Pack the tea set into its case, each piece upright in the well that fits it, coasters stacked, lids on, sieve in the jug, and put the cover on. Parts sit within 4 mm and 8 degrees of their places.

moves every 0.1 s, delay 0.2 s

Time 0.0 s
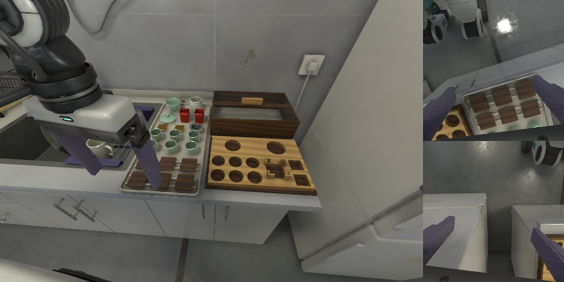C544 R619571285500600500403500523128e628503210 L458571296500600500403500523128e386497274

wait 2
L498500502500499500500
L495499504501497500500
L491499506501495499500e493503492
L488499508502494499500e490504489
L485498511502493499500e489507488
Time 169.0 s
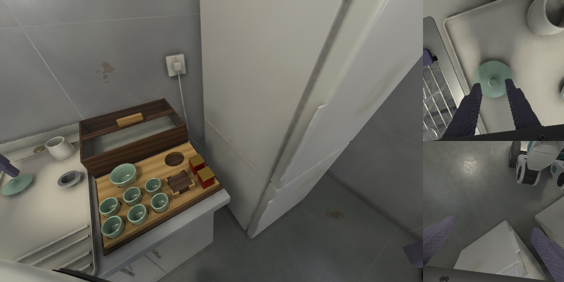C544 R591572260500600500403500523128e630510196 L345606319500600500592500539040e365532246

L500513501
L500509500500500500460
L500505500
L500503500
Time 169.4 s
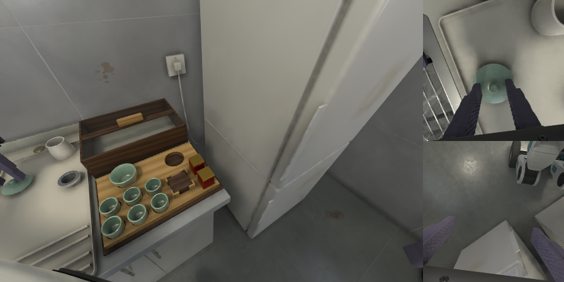C544 R591572260500600500403500523128e630510196 L345612319500600500592500539040e365532247

hold
hold
hold
L501500500
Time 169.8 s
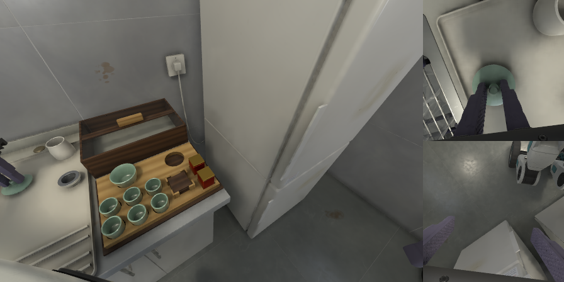C544 R591572260500600500403500523128e630510196 L345613319500600500592500539015e365532247

hold
L500500500
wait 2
L500494500
L501487500
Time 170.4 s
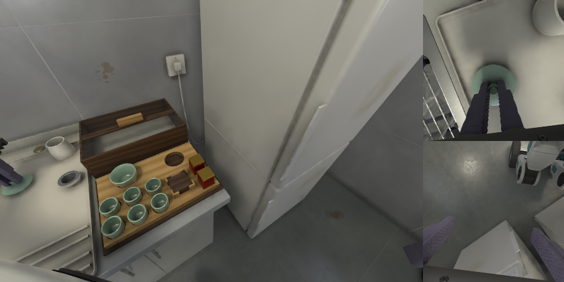C544 R591572260500600500403500523128e630510196 L345613319500600500592500539015e365532247

L505478500
L512472500e499502494
L525472501500501500500e499502494
L537476502
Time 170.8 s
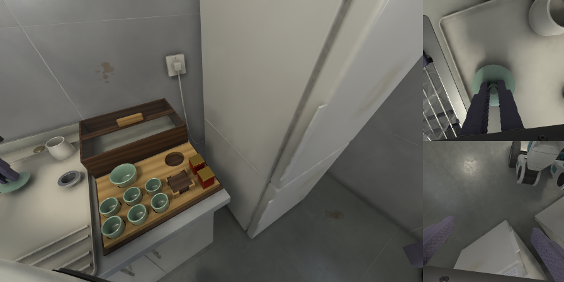C544 R591572260500600500403500523128e630510196 L347606319500600501592500539015e365532245

L545480502500501500500
L549483502500502499500
L550484502
L551484502499502499500
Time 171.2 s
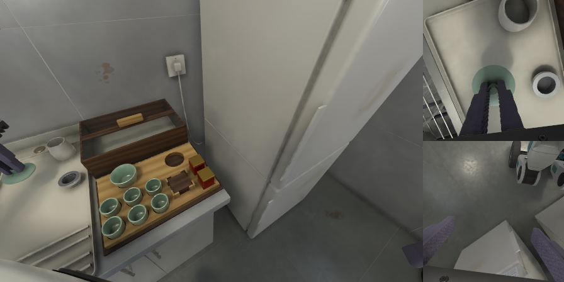C544 R591572260500600500403500523128e630511196 L363597320499600501593501537015e364532244

L552487502
L552490502500501500500
L552495502500502499500
L552499502500502499500
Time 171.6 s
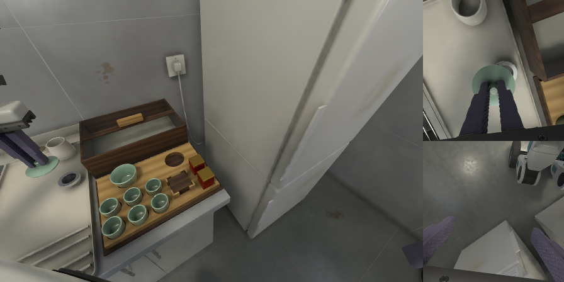C544 R591572260500600500403500523128e630511196 L386590321499600501594501535015e365534250

L553501502500502499500
L553500503
L553500503499502500500
L551502502
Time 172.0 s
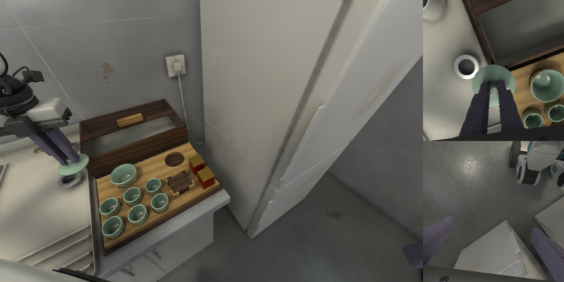C544 R591572260500600500403500523128e630511196 L409590322499600501595500532015e368538262

L544509502500501499500
L535516501500501499500
L520517500500501499500
L507514500
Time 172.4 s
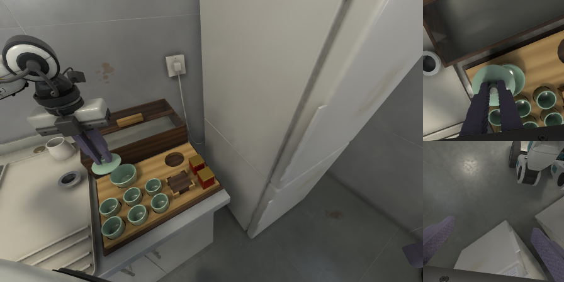C544 R591572260500600500403500523128e630511196 L429592323499600501595501530015e374543277

L501508500
hold
hold
hold
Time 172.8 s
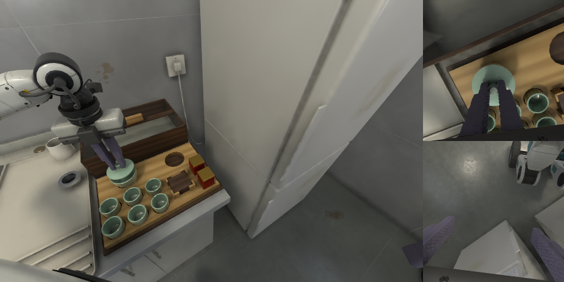C544 R591572260500600500403500523128e630511196 L433597323500600501595500530015e375544277

L499505500
L499509499500501500500
L499511499
L500509500
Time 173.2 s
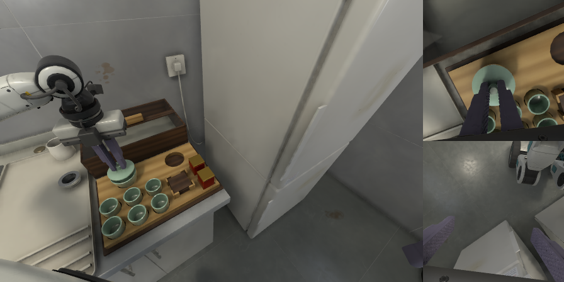C544 R591572260500600500403500523128e630511196 L433599323500600501596500529015e374545276

L500506500
hold
L500501500
hold
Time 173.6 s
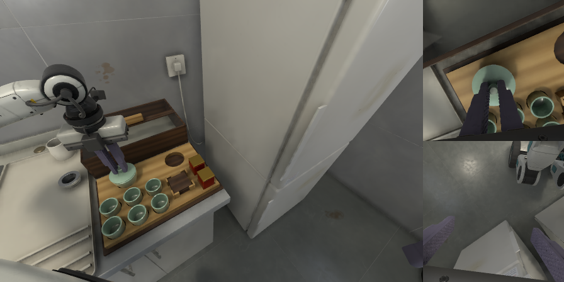C544 R591572260500600500403500523128e630511196 L432602323500600501596500529015e374545276

L500501500500500500517
hold
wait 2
L500499500
L500493500
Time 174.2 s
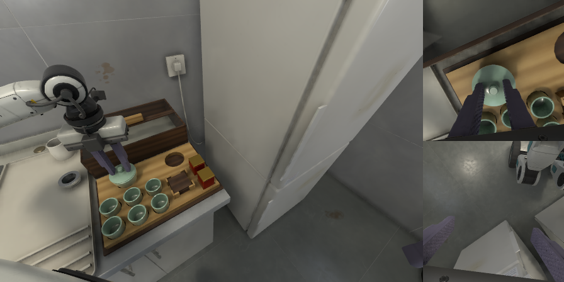C544 R591572260500600500403500523128e630511196 L432602323500600501596500529032e374545276

L498486501
L489480505500503500500
L478479509500506500540
L465486515500510500540
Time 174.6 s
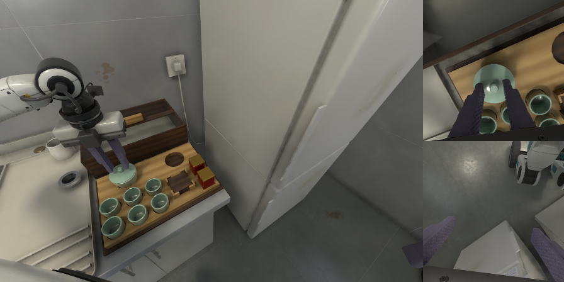C544 R591572260500600500403500523128e630511196 L430597324500600501596500527032e374544276

L455495520500512500540
L450500521500513501540
L449501522500514501539
L449501522500515500500
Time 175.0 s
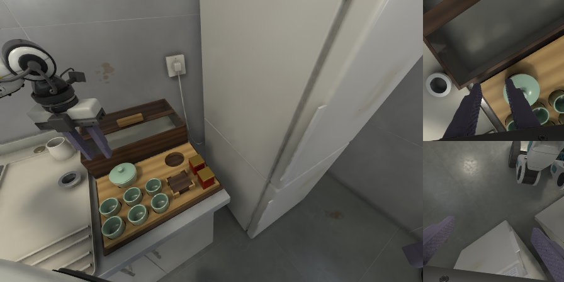C544 R591572260500600500403500523128e630511196 L412593331500600501599500511061e371541270

L449501522500514500500
L449501522501514501500
L450501522501514501500
L450501523501514501500
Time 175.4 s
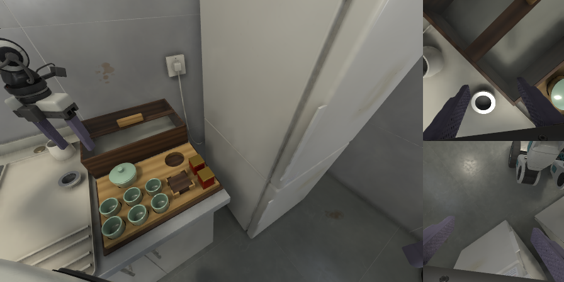C544 R591572260500600500403500523128e630511196 L390594340501600500599499489079e371541269

L451502523500514501500
L455505521500513502500
L462507518501511502500e509499516
L473507513501508501500
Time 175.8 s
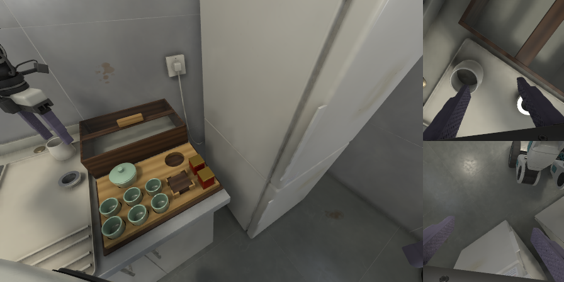C544 R591572260500600500403500523128e630511196 L369595349501600499595499469079e374543277

L484505508501505501500
L493503504
hold
hold
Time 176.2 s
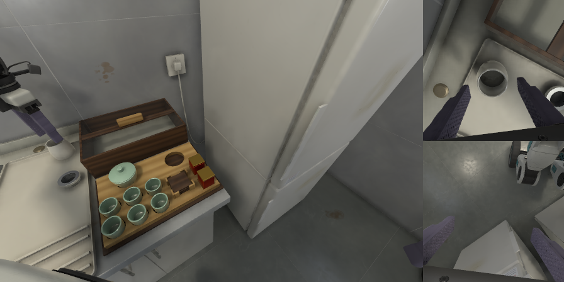C544 R591572260500600500403500523128e630510196 L361596353501600500592500461079e377542281

hold
L500506500
L500512500
L501518500
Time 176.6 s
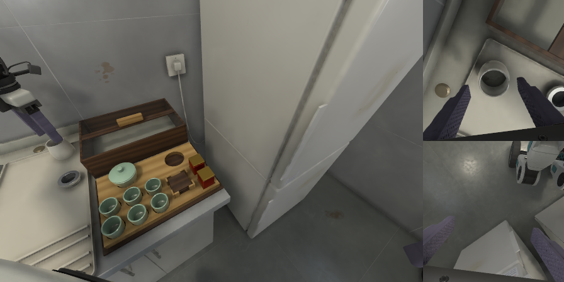C544 R591572260500600500403500523128e630510196 L361597353500600500592500461079e377542280

L501522500
L500523501
L500522501
L500519500
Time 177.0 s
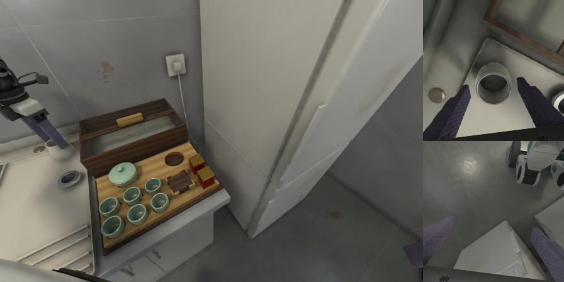C544 R591572260500600500403500523128e630510196 L361606353500600500592500462079e376544280

L500514499500500501460
L500508500500500501460
L500503500500500500460
hold
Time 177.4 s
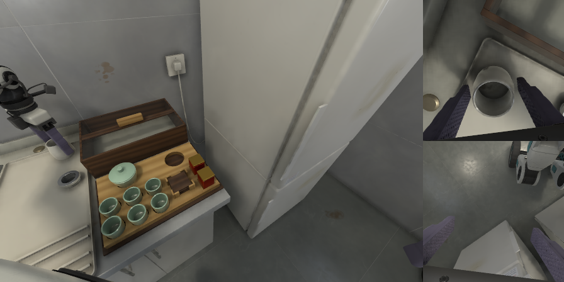C544 R591572260500600500403500523128e630510196 L361613353499600500592501462079e376546279

L500500500
L500500500500500500460
L500500500500500500490
L500500500500500500490
L500500500500500500490
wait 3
L500493500
L500485500
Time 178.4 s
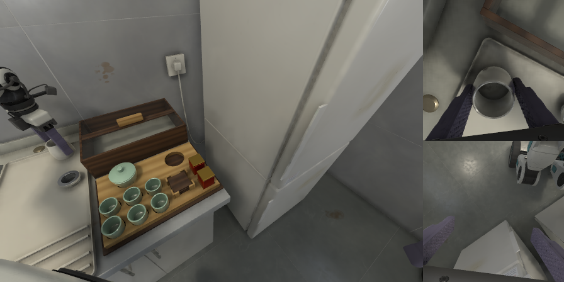C544 R591572260500600500403500523128e630510196 L361613353499600500592501462065e376546279

L504473500
L509462499
L516455498
L524456498
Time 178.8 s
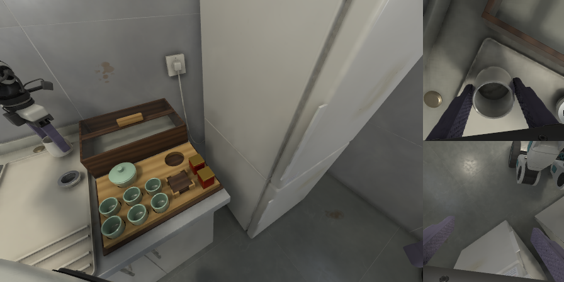C544 R591572260500600500403500523128e630510196 L362604353499600500592501461065e376543279

L536470497499501500500
L548486496
L554497495500502500500
L556500495500502499500
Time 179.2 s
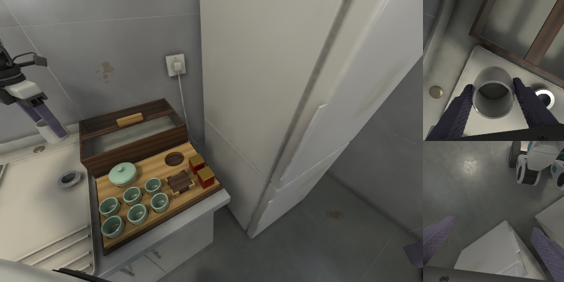C544 R591572260500600500403500523128e630510196 L375589352499600500592501461065e376541279

L557501495
L557501495499501499500
L556501495499502499500
L556500495
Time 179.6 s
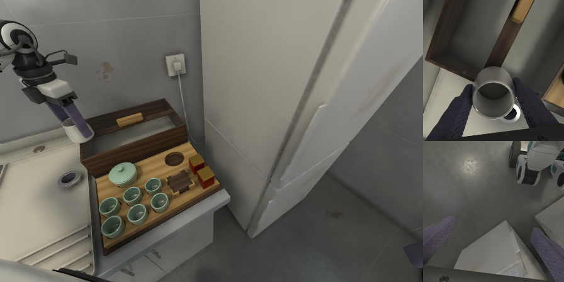C544 R591572260500600500403500523128e630510196 L399589350498600501591502459065e378543282

L556500495500502499500
L556500495500502500500e518500521
L556500495e519495521
L556500495500501499500e521493521
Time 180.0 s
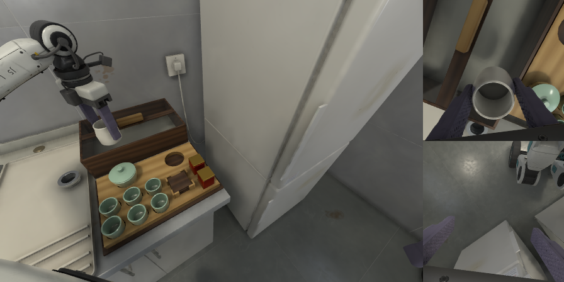C544 R591572260500600500403500523128e630510196 L423589348499600500590501456065e385544290

L556500495500502499500e524492522
L555502495e526491522
L554507495500501500500e528494521
L549514496500502500500e527500518
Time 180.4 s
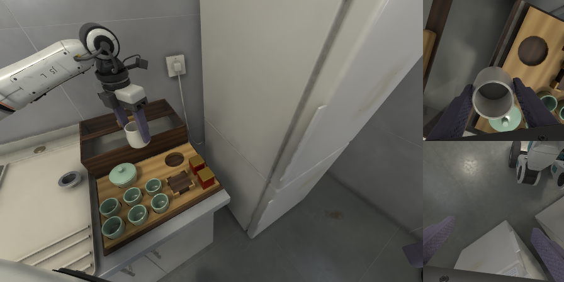C544 R591572260500600500403500523128e630511196 L448589346499600500589501455065e395541300

L536527497
L522535499
L509530500
L502519500
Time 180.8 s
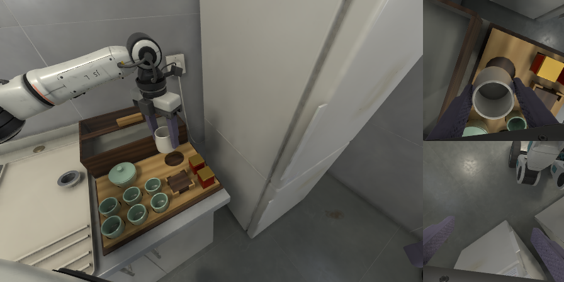C544 R591572260500600500403500523128e630510196 L466598344498600500588502453065e405543306

L500509499
hold
hold
hold
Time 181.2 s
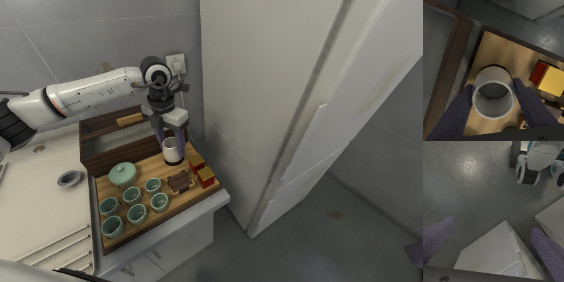C544 R591572260500600500403500523128e630510196 L468605344499600500588501453065e405546306

L499504500
L499508499500500499500
L499511499
L500511500
L500510500
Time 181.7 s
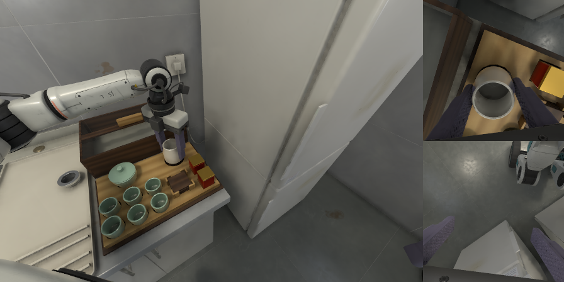C544 R591572260500600500403500523128e630510196 L467607344499600500588501453065e404547305

L500508500
L500505500
hold
hold
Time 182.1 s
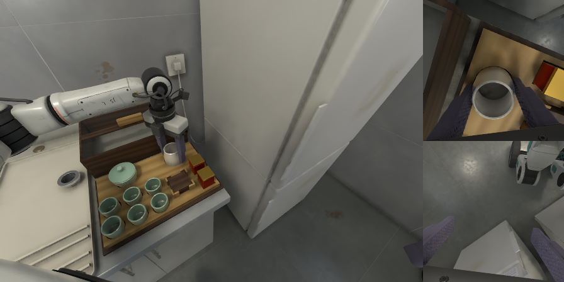C544 R591572260500600500403500523128e630510196 L467612344499600500588501453066e404549305

L500501500500500500511
hold
hold
hold
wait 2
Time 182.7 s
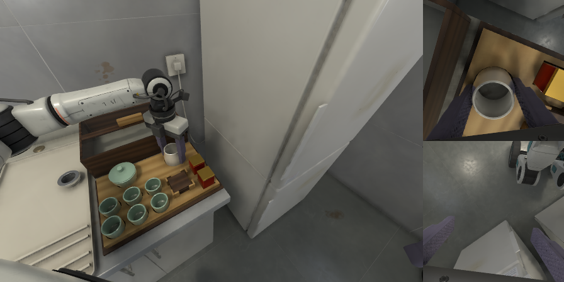C544 R591572260500600500403500523128e630510196 L467612344499600500588501453077e404549305

L500499500
L500494500
L500487500
L500478500
L500471500500500500496
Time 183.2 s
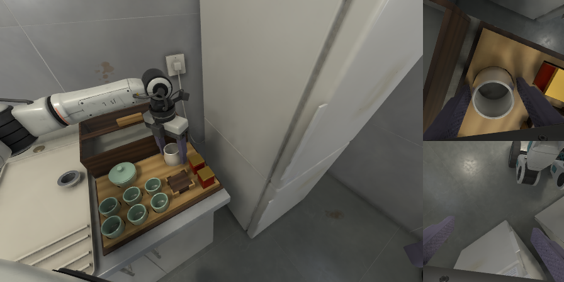C544 R591572260500600500403500523128e630510196 L467610344499600500588501453076e404548305

L499468500
L497469499500501500500
L485474496
L470481492500502500500
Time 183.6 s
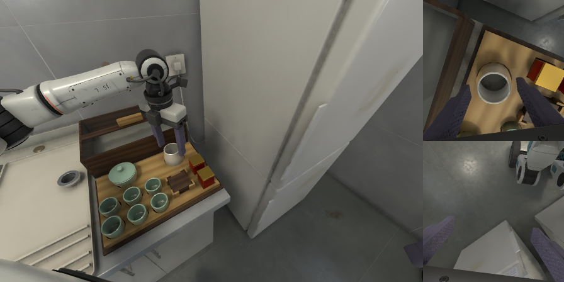C544 R591572260500600500403500523128e630510196 L467598344500600501588501453076e404543306

L459490489
L452498487499503500500
L450502487499503500500
L449503487499503500500
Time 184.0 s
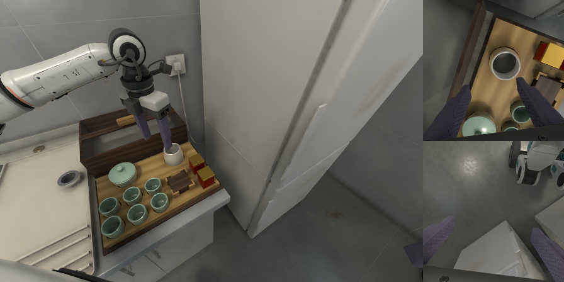C544 R591572260500600500403500523128e630510196 L453591340500600501587501451072e391541297

L449503486499503501500
L449503486499503501500
L449503487500503500500
L449503487500503500500
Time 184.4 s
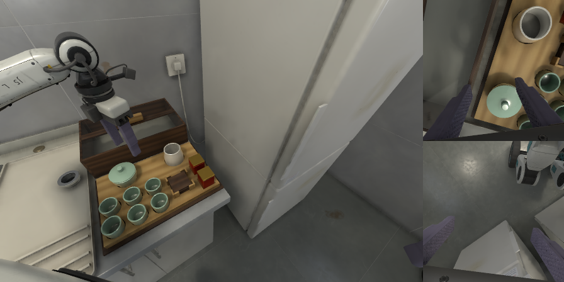C544 R591572260500600500403500523128e630510196 L431592334500600501584500446072e377540281

L449503487499503500500
L450504487499503500500
L451510487500502501500
L454517488500502501500
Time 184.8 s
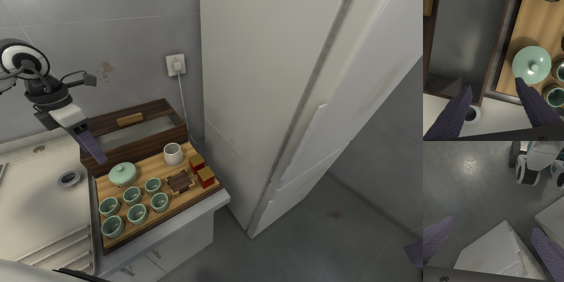C544 R591572260500600500403500523128e630510196 L409593328501600500582500442072e368538263

L461524490500502500500
L470528493500502500500
L481523495
L489515497
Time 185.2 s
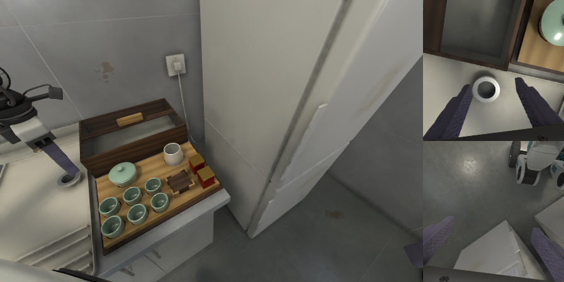C544 R591572260500600500403500523128e630510196 L390602323501600500580499440072e365535252

L496507499
hold
L500500500
hold
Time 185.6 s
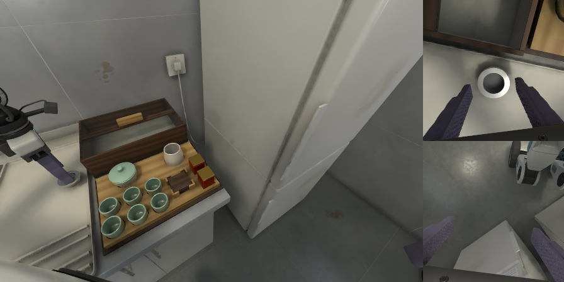C544 R591572260500600500403500523128e630510196 L386607322500600500579500439072e365535250

L500501500
L501506500
L501511500500500501500
L501514500
L500513500500500500460
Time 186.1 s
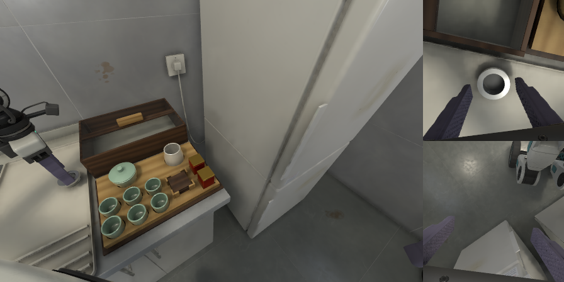C544 R591572260500600500403500523128e630510196 L386610322500600500579500439072e365535251

L500508500500500500460
L500504500500500500460
L500502500500500500460
L500501500500500500490
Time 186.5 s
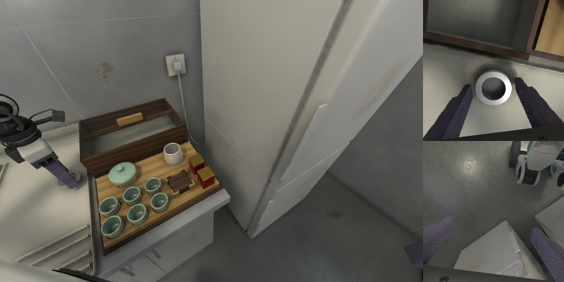C544 R591572260500600500403500523128e630510196 L386614322500600500579500439058e365535251

L500501500500500500490
L500501500500500500490
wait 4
L500494500
L500486500
L500474500
L502464500
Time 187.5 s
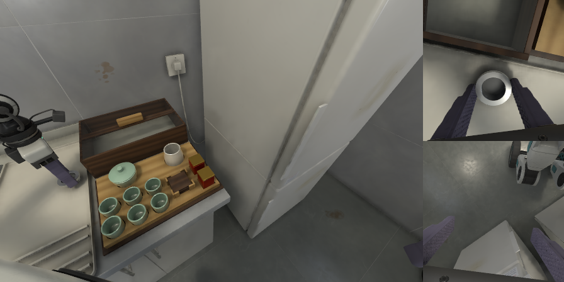C544 R591572260500600500403500523128e630510196 L386612322500600500579501439058e365535251

L507457502
L515456504499501500500
L529468508
L544482512500501500500
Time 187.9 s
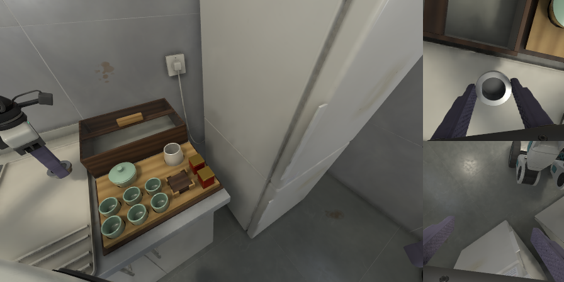C544 R591572260500600500403500523128e630510196 L388596323500600501579501439058e365535252

L551493513500502500500
Re500499500 L553497513500502500500e514504538
L553499514500502500500
L553498515
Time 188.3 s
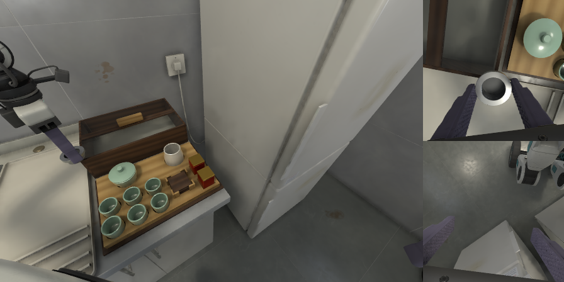C544 R591572260500600500403500523128e630510196 L407589328499600500578501437058e370538268

L553499513500502499500
L552499513500502499500
L552499514500502500500
L553499514500502500500
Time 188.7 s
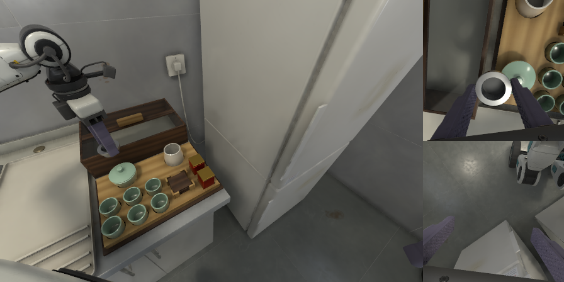C544 R591572260500600500403500523128e630510196 L430588334499600500576501435058e380540286

L553499514501502499500
L552499513501502499500e537498530
L547504512e535497525
L540509511501501500500
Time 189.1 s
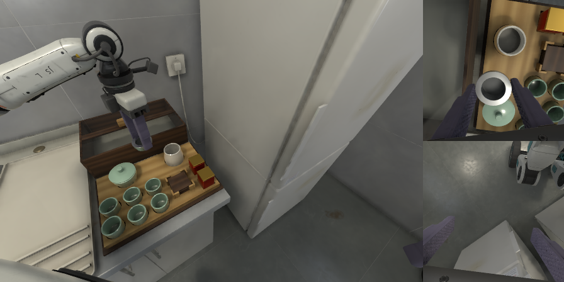C544 R591572260500600500403500523128e630510196 L453588340499600500574501433058e396540301

L524513507
L509513502
L501508500
hold
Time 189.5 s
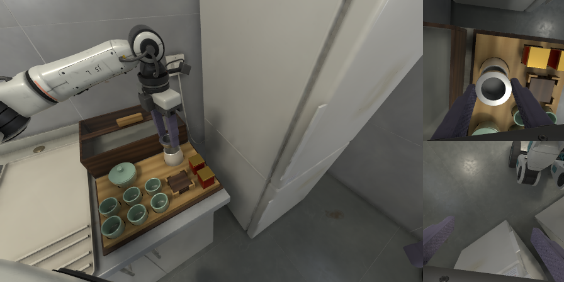C544 R591572260500600500403500523128e630510196 L467592344499600500573501432058e405541306

hold
hold
L499505500
L499510500
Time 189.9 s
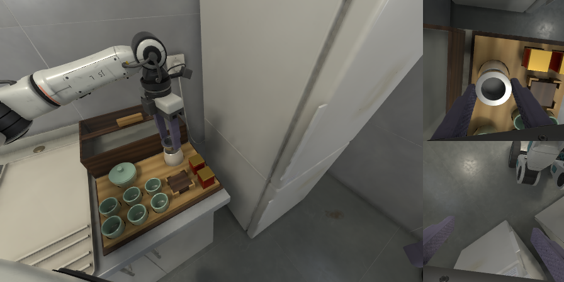C544 R591572260500600500403500523128e630510196 L468593344499600501573501432058e405542306

L500513500
L500512500
L500511500
L500510500
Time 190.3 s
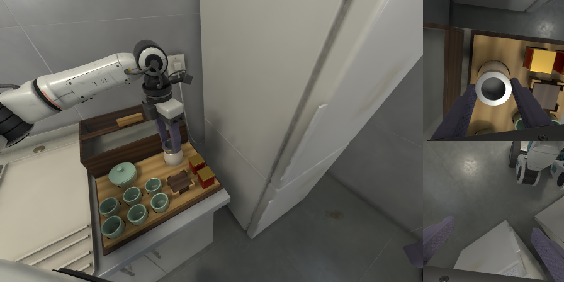C544 R591572260500600500403500523128e630510196 L467598344499600501573501432058e404544306

L500506500
hold
hold
L500501500500501500511
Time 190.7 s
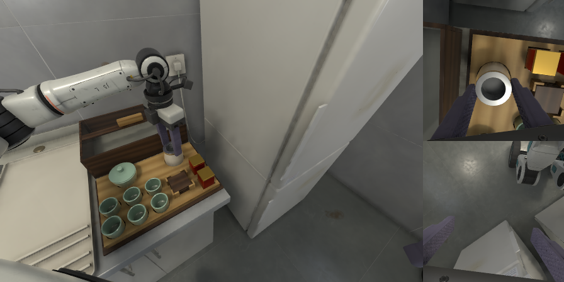C544 R591572260500600500403500523128e630510196 L467600344499600501573501432058e404545306

hold
hold
hold
hold
hold
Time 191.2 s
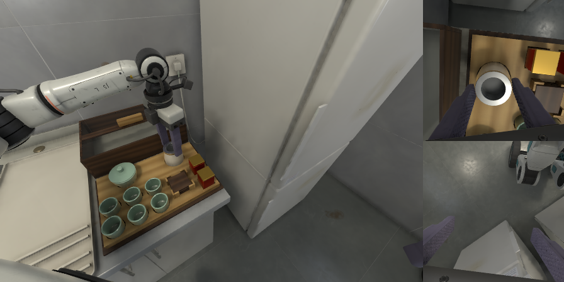C544 R591572260500600500403500523128e630510196 L467601344499600501573501431069e404545306

L500496500
L500490500
L495484504
L485478511500502500500
L473478518499505500473
